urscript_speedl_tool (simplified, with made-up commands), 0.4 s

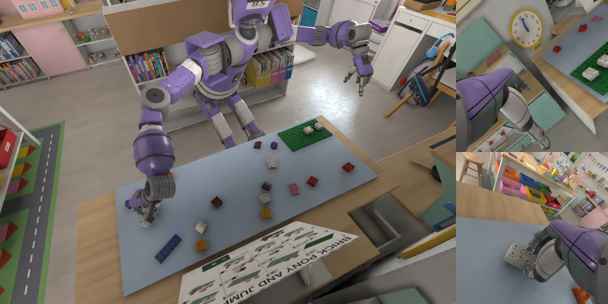R -326 707 318, -1 100 0, -96 -1 28, 26, tips 14 24 124, 24 64 126, 6 66 125, -10 40 61. L 551 592 856, 0 100 0, -26 0 97, 71, tips 15 12 123, 15 -104 124, 6 -44 74, -10 -41 66. Base. Camera 753, -4 77 64, 100 5 0

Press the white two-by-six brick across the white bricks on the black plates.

right: speedl(in_tool([-0.143, -0.138, -0.046, 0.02, 0.00, -0.48]), a=5)
right: rq_move(226)
right: set_thumb([0.000, 0.000, 0.000])
right: set_index([0.000, 0.000, 0.000])
right: set_middle([0.000, 0.000, 0.000])
right: set_ring([0.000, 0.003, -0.009])
left: speedl(in_tool([0.000, 0.000, 0.000, 0.00, 0.00, 0.00]), a=5)
left: rq_move(66)
left: set_thumb([0.000, 0.000, 0.000])
left: set_index([0.000, 0.000, 0.000])
left: set_middle([0.000, 0.000, 0.000])
left: set_ring([0.000, 0.000, 0.000])
set_base([0.000, 0.000, 0.000])
